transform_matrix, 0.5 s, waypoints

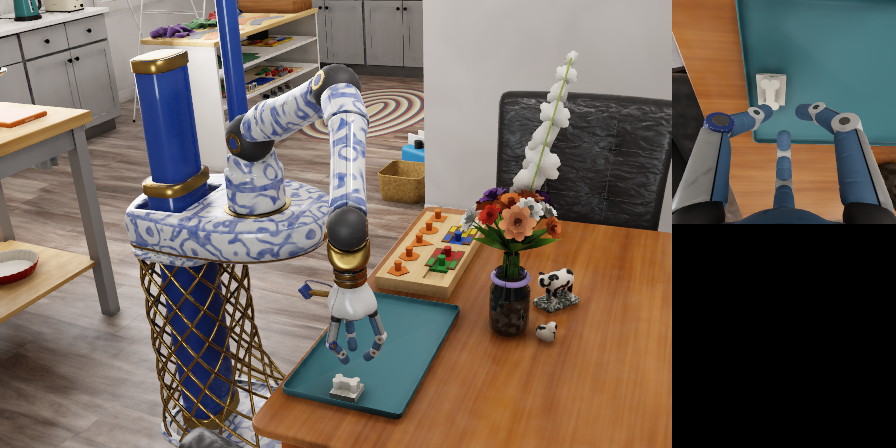R 457 -360 822, 0 1 -100, 46 89 1, 31, tips 0 -24 147, 21 12 147, -20 12 146. Base. Camera 943 -1432 1604, -39 83 -41, 91 40 -6
matrix: -0.888 0.460 -0.001 0.457 0.460 0.888 0.013 -0.360 0.006 0.011 -1.000 0.822; gripper: 0.031; thumb: 0.000 -0.024 0.147; index: 0.021 0.012 0.147; middle: -0.020 0.012 0.146
base: 0.000 0.000 0.000

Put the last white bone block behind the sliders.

matrix: -0.867 0.498 0.004 0.457 0.498 0.867 0.005 -0.380 -0.001 0.006 -1.000 0.801; thumb: 0.000 -0.023 0.147; index: 0.020 0.012 0.147
